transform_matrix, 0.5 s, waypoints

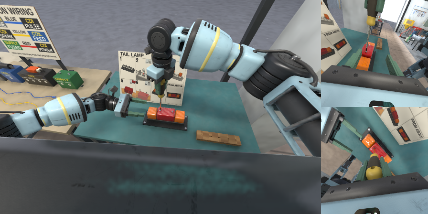R 449 25 255, 1 1 -100, 81 -58 0, 32. L 420 113 148, 0 -99 -16, -100 0 -1, 70. Base. Head 4 52. Camera 82 5 597, 61 4 -79, 6 -100 0
right matrix: 0.584 0.812 0.009 0.449 0.812 -0.584 0.015 0.025 0.017 -0.001 -1.000 0.255; gripper: 0.032
left matrix: -0.007 -1.000 -0.003 0.420 -0.157 0.004 -0.988 0.113 0.988 -0.006 -0.157 0.148; gripper: 0.070
base: 0.000 0.000 0.000
head: 0.063 0.907

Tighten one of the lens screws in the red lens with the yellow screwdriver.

right matrix: -0.480 0.877 0.001 0.451 0.877 0.480 0.020 0.025 0.017 0.011 -1.000 0.255; gripper: 0.023
left matrix: -0.006 -1.000 -0.003 0.420 -0.157 0.004 -0.988 0.113 0.988 -0.006 -0.157 0.147
